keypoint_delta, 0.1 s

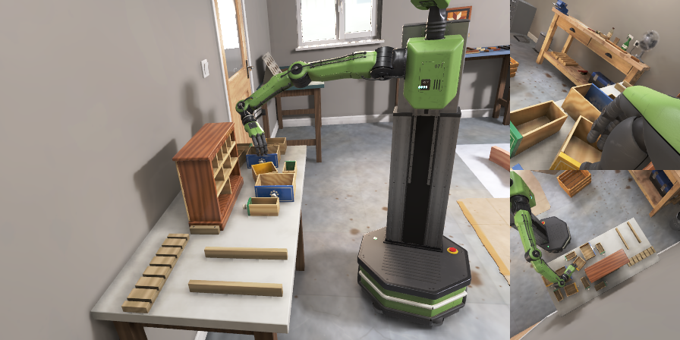R -26 558 1376, 15 96 -23, 21 -25 -94, 25, tips 15 27 124, 21 67 125, 4 67 125, -12 68 121. Base. Camera 663, -5 42 91, 99 11 0

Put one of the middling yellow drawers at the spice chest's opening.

R502507496495502504497499495t500499501i500500500m500500501r500500500 B500500500
